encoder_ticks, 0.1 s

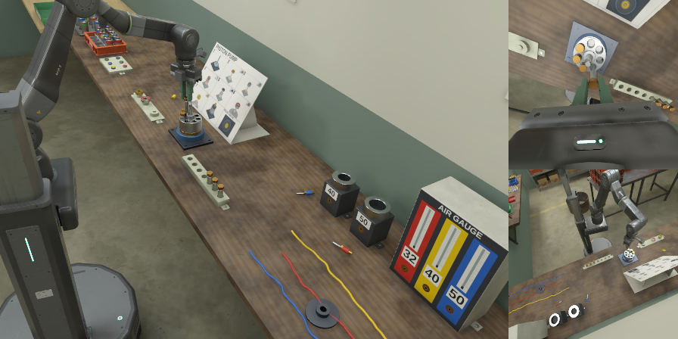R joints 67 42 66 0 72 -14, 228 -559 198, 0 0 -100, -79 -61 0, 19. Torso joints 493. Base. Camera -1176 -236 911, 74 -33 -58, -35 -93 8
2808,2522,2796,2047,2871,1886,19,493,0,0,2048

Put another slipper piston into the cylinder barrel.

2808,2540,2811,2047,2839,1886,0,493,0,0,2048
